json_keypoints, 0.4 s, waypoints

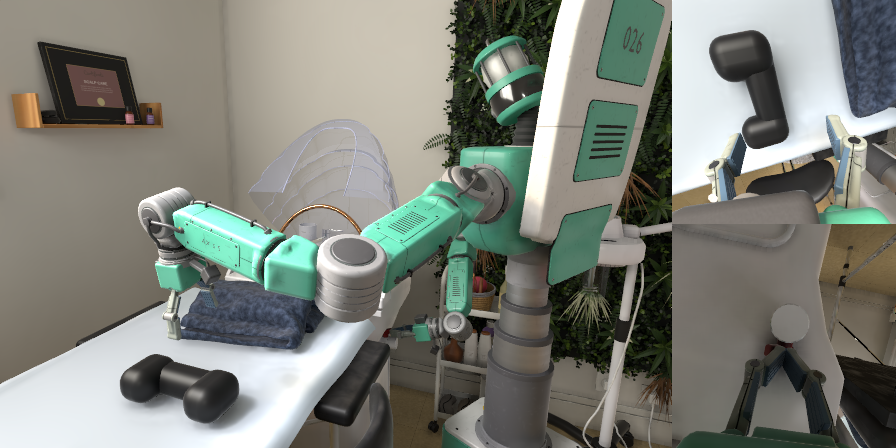R 403 59 -20, 86 40 -31, -43 91 0, 0. L 256 758 286, 9 -16 -98, 49 -85 18, 92. Base. Camera -500 1002 637, 77 -60 -22, -61 -79 0
{"right": {"points": [299.7, 10.6, 17.1, 407.2, 49.9, -20.3, 398.7, 68.0, -20.4]}, "left": {"points": [245.1, 776.6, 404.2, 283.4, 710.1, 296.3, 228.2, 805.2, 276.1]}, "base": [0.0, 0.0, 0.000]}

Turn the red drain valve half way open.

{"right": {"points": [274.3, -19.2, 65.1, 382.8, 10.5, 13.6, 352.0, 62.0, 13.4]}, "left": {"points": [245.4, 776.4, 404.3, 283.5, 710.1, 296.3, 228.3, 805.1, 276.3]}}
